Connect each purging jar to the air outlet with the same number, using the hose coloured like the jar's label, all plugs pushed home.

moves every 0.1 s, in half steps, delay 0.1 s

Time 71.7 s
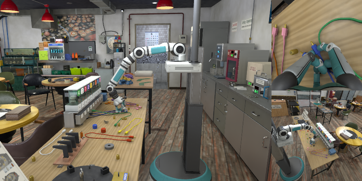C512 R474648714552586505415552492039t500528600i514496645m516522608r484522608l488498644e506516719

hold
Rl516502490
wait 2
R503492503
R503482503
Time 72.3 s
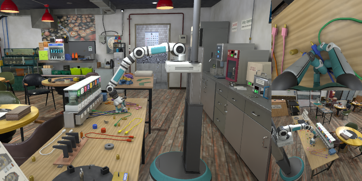C512 R474648714552586505415552492039t500528600i514497645m516522608r484522608l488497644e506515719

R502482501
Ri484502491
hold
Ri484501491
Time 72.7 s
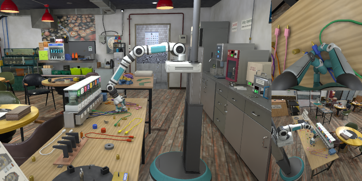C512 R474646715551586505415551492039t500528600i515498645m516522608r484522608l488498644e506513719

R501492502
R495462497
R490430494
R486410496499500504500
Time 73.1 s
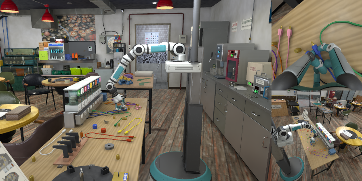C512 R473641714551586505415551492039t500528600i515498645m516522608r484522608l488498644e506510719

R485406498498500507500
R479400500499500511500
R475396499499500513500
R472394497498500515500
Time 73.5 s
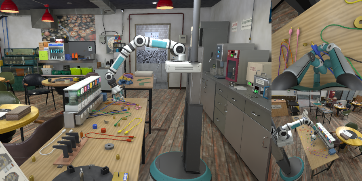C512 R467617713544590504411544492039t500528600i515498645m516522608r484522608l488498644e509486719

R473396499498500515500
R473396501498500515500
R473396501498500515500
R475394501498500513500
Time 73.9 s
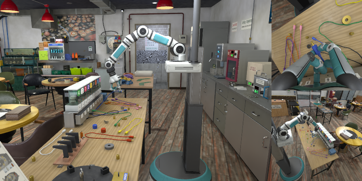C512 R460594713533595503406533491039t500528600i515498645m516522608r484522608l488498644e516467720

R478394502498500513500
R482394503498500515500
R487394504498500515500
R490392507498500515500
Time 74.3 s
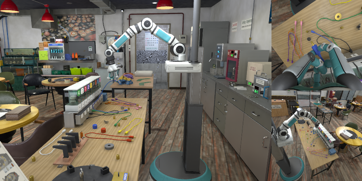C512 R455571713522598501403522491039t500528600i515498645m516522608r484522608l488498644e526453721

R490392509500500515500
R494392510500500515500
R499392511498500515500
R505392511498500515500
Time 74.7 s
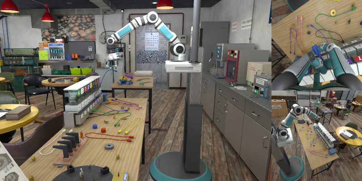C512 R453548714510600500401510491039t500528600i515498645m516522608r484522608l488498644e539440723

R509394508498500513500
R512392505498500513500
R516392504498500515500
R517392501498500515500
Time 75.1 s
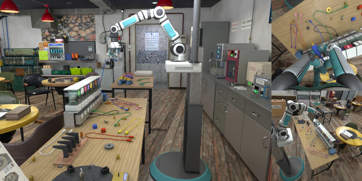C512 R455524715499600499400498490039t500528600i515498645m516522608r484522608l488498644e553431725

R518394499498500515500
R518394499498500515500
R520394498498500515500
R522394496498500515500
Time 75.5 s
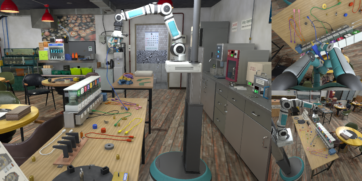C512 R458504714488599498401488491039t500528600i515498645m516522608r484522608l488498644e564426726

R522394496498500515500
R522394496499500517500
R521394494497500519500
R523398493496500522500
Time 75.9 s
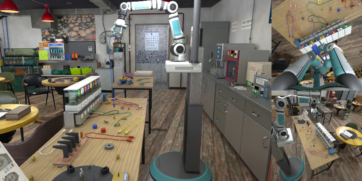C512 R461481713476597496404475491039t500528600i514498645m516522608r484522608l488498644e577423727

R524404495498500521500
R520418496499500511500
R514436498499500498500
R506464500500500494500
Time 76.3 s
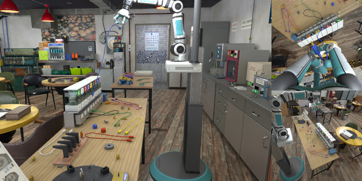C512 R466461711465594495407465491039t500528600i514498645m516522608r484522608l488498644e587421728

hold
hold
hold
hold
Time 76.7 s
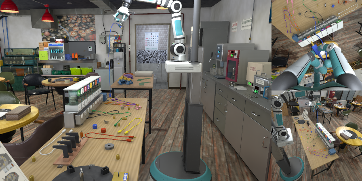C512 R466459711468594495406467491039t500528600i514498645m516522608r484522608l488498644e585422727

hold
hold
hold
hold
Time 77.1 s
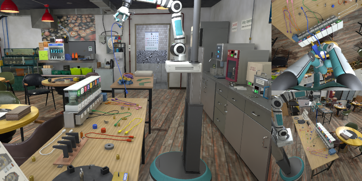C512 R466459711468594495406467491039t500528600i514498645m516522608r484522608l488498644e585422727

hold
hold
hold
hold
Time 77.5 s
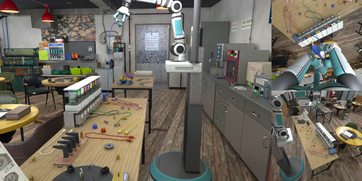C512 R466459711468594495406467491039t500528600i514498645m516522608r484522608l488498644e585422727

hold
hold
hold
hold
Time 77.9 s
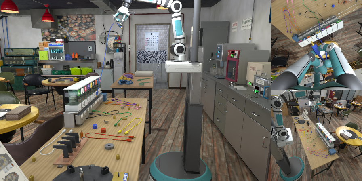C512 R466459711468594495406467491039t500528600i514498645m516522608r484522608l488498644e585422727

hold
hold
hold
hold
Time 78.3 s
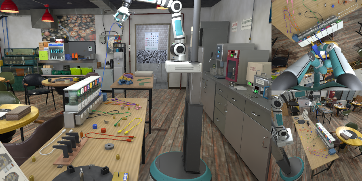C512 R466459711468594495406467491039t500528600i514498645m516522608r484522608l488498644e585422727

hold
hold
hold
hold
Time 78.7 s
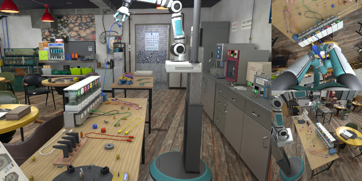C512 R466459711468594495406467491039t500528600i514498645m516522608r484522608l488498644e585422727

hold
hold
R514496475498494513500
R522492444494488524500
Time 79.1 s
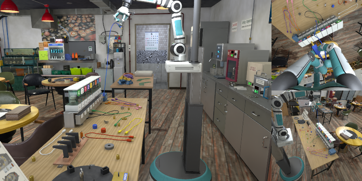C512 R466459710466594495406466491039t500528600i514498645m516522608r484522608l488498644e585422727

R532488422494480524500
R533488410497474518500
R533490403498470513500
R532494401497468511500
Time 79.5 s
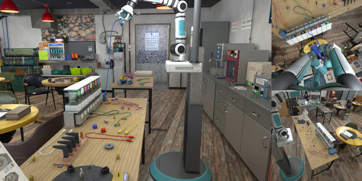C512 R472456689453587484417450475039t500528600i514498645m516522608r484522608l488498644e597421730

R534498401498468509500
R537500402500468506500
R539504402500468506500
R539512404501468504500
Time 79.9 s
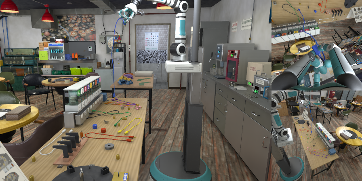C512 R480457666453584473428446456039t500528600i514498645m516522608r484522608l488498644e598421731

R541524409502468499500
R543538417505470495500
R543554438512472490500
R539564462517474487500
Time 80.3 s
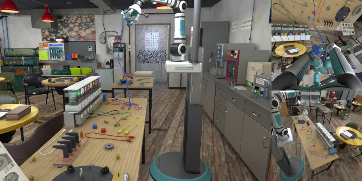C512 R489466647463587468439451438039t500528600i514498645m516522608r484522608l488498644e594421728

R533572491518474482500
R527576513520474482500
R522578533522476483500
R519578545523476485500
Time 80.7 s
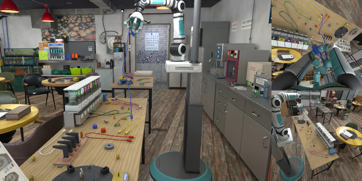C512 R496483648480595477448470420039t500528600i514498645m516522608r484522608l488498644e589421725

R515576552523474485500
R510574557523474485500
R507572562520474484500
R508570564520472484500
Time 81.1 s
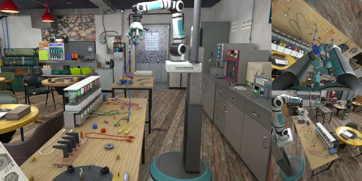C512 R499500661494599491463489408039t500528600i514498645m516522608r484522608l488498644e586422723

R506568567520472484500
R505568567518472484500
R503570568517472487500
R503574570516470489500
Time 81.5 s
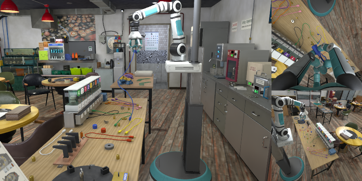C512 R499516675506600505483506402039t500528600i514498645m516522608r484522608l488498644e580422721

R502578572513470494500
R500580573510468499500
R497580571511468501500
R493582571511468501500
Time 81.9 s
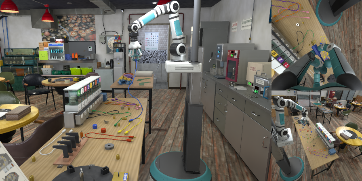C512 R499534691507599515508515401039t500528600i514498645m516522608r484522608l488498644e576423720

R490584567511468501500
R486584566511468501500
R481584564509468504500
R478584562509468504500
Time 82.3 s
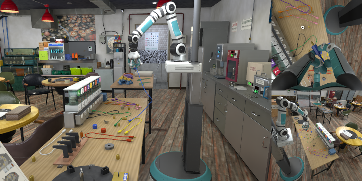C512 R496550704503597523529521407039t500528600i514498645m516522608r484522608l488498644e570425719

R475584559509468504500
R468586555510468506500
R460586551510468506500
R454584544510468506500
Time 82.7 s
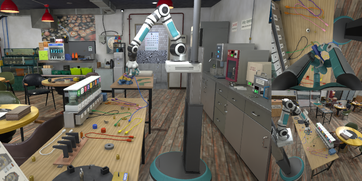C512 R488572718493595530552529420039t500528600i514498645m516522608r484522608l488498644e552432717

R449584539510468507500
R443582533509468508500
R435578527507468509500
R429576520507468509500
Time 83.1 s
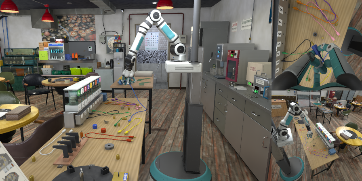C512 R475591725482593533569536437039t500528600i514498645m516522608r484522608l488498644e535444716

R425574513507468510500
R419570506507468510500
R416566505507468510500
R416566505505468511500
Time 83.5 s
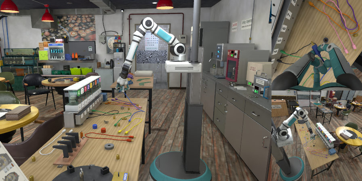C512 R459605727471590532579542455039t500528600i514498645m516522608r484522608l488498644e525456716

R416566503505476511500
R414566504505484511500
R412564504506480513500
R412564506504472513500
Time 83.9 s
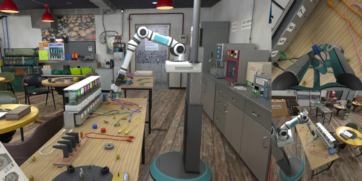C512 R438623728458586530583550474039t500528600i514498645m516522608r484522608l488498644e512478717

R414562506503468512500
R417558507503468512500
R424550505500472508500
R439538505500478506500
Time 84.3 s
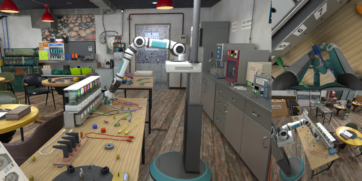C512 R423635729448583522584554493039t500528600i514498645m516522608r484522608l488498644e507493720

R462518505499488504500
hold
hold
hold
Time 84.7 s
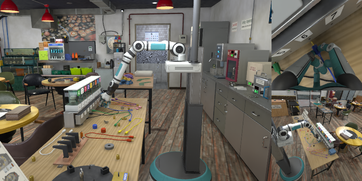C512 R416640729446582517583555499039t500528600i514498645m516522608r484522608l488498644e506502723

hold
hold
R500496500
hold
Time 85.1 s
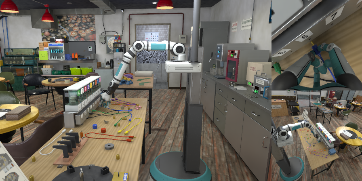C512 R416639729445582517583556499039t500528600i514498645m516522608r484522608l488498644e506502722

hold
hold
R499496504501500496500
R495496504500500492500
R494496502498500494500
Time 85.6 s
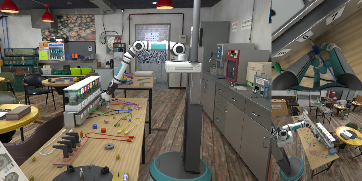C512 R415639729446583518584555499039t500528600i514498645m516522608r484522608l488498644e506502722

R494496502
R492496502
R494498502
R497498503
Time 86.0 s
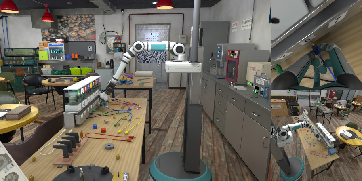C512 R413639729449584517585552499039t500528600i514498645m516522608r484522608l488498644e505503723

R497498503
R494498502
R494498502
R495496504
